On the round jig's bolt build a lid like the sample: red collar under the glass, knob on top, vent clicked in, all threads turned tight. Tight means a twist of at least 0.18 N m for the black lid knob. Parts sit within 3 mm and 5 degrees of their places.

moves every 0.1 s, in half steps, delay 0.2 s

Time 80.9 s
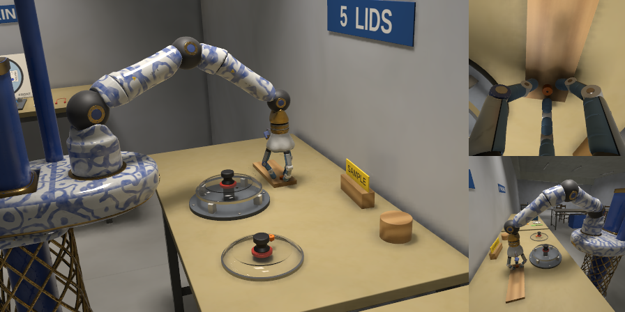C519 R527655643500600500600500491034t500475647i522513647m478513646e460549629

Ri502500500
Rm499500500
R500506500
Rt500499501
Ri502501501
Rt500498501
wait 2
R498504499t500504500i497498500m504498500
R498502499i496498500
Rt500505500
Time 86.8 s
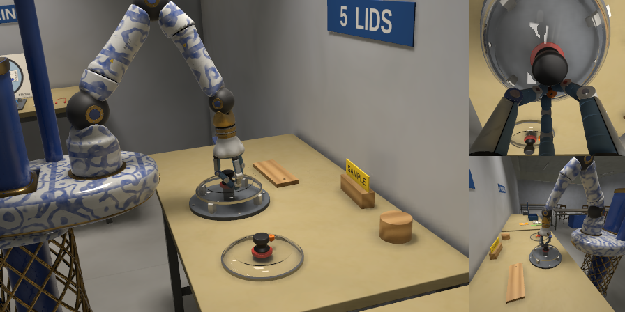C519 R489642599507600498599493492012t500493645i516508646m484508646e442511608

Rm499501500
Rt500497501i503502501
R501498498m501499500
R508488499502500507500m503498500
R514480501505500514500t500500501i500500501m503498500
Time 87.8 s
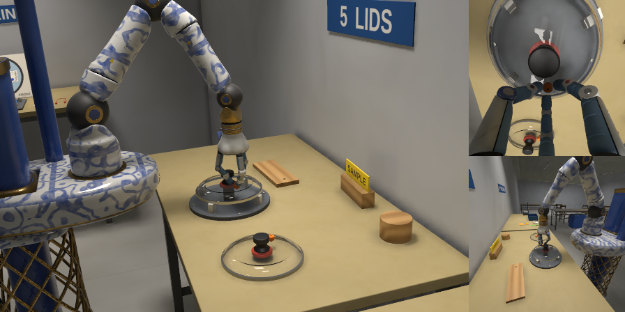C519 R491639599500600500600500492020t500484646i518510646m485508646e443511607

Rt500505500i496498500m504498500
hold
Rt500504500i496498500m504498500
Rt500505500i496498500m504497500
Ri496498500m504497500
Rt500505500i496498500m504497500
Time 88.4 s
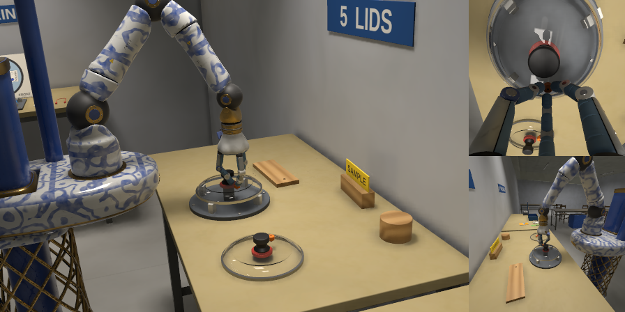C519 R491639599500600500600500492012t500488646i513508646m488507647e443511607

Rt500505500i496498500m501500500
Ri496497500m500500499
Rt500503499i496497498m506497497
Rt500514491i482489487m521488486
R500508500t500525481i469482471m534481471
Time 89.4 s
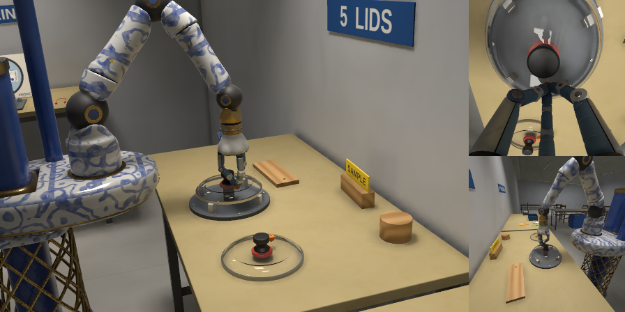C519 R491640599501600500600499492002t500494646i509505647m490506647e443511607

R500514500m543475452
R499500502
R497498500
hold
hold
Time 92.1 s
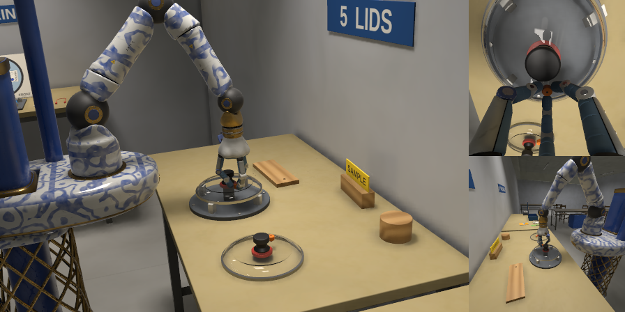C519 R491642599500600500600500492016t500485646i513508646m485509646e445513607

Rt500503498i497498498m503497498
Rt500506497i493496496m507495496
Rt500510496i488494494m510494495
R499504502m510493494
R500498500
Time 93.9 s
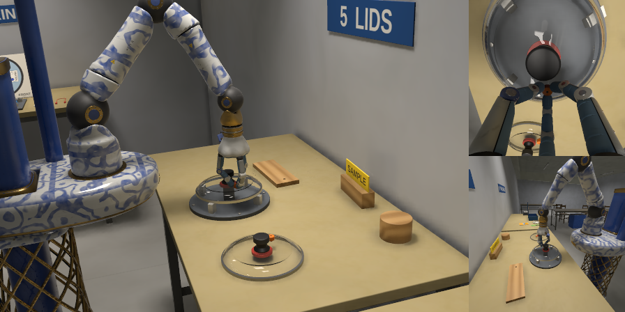C519 R491641599500600500600500492014t500487647i513508647m486509647e445512607

R500466500t500497500i502501500m498501500
R500436500t500491500i507504500m493504500e456472501
R500410500t500486500i512506500m488506500
R499392502t500486500i512507500m488507500
R500390500i509505500m493504500
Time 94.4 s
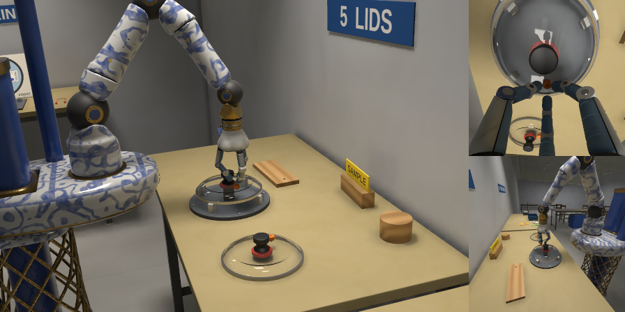C519 R491631599500600501600500492027t500479647i518510646m481512646e436507606

R501410498
R500438500
R500466500
hold
hold
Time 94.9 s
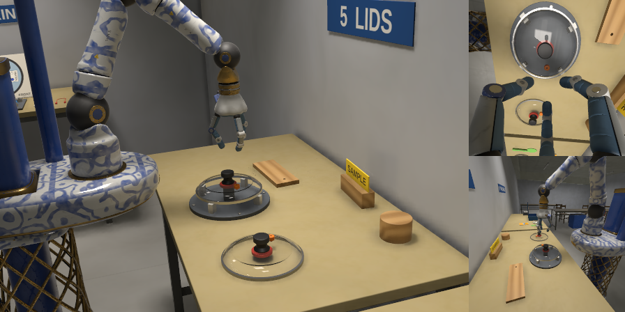C519 R491609598500600501600500492049t500467647i528516646m472517646e424500601

hold
hold
hold
hold
hold
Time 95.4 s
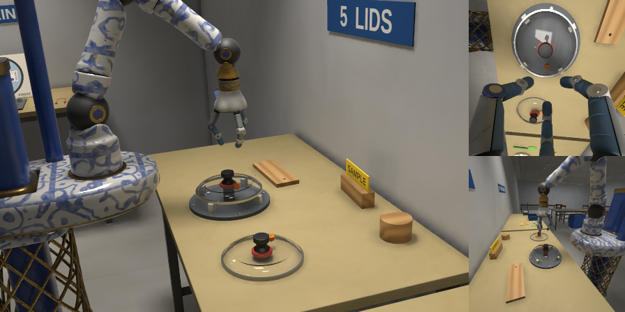C519 R491608598500600500600500492050t500467647i529516646m472517646e424499601

hold
hold
hold
hold
hold
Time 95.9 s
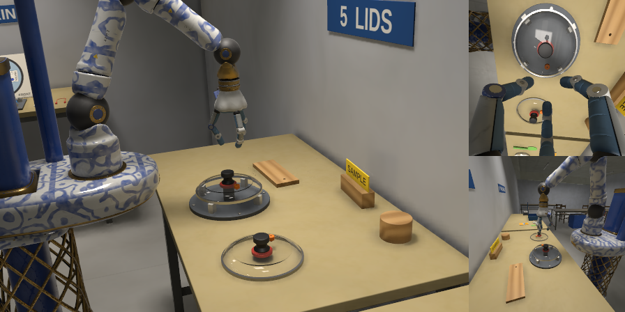C519 R491608599500600500600500492050t500467647i529516646m472517646e424499601

done
